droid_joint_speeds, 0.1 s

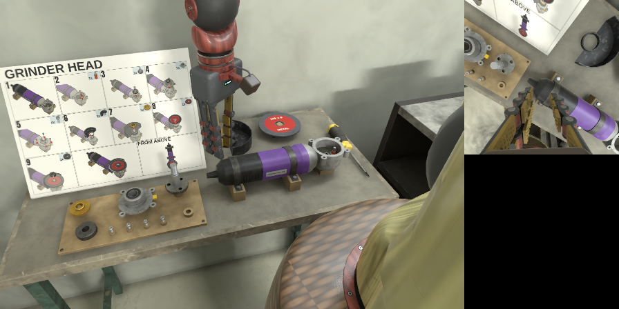R joints -11 6 35 110 -1 29 -15, 468 79 938, 1 -1 -100, 44 -90 1, 30. Torso joints 262. Camera -31 256 1345, 71 -29 -64, -39 -92 -2

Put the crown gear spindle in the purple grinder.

[-0.45, 0.18, -0.08, -0.24, -0.06, 0.17, 0.77, 0.77, 0.000]
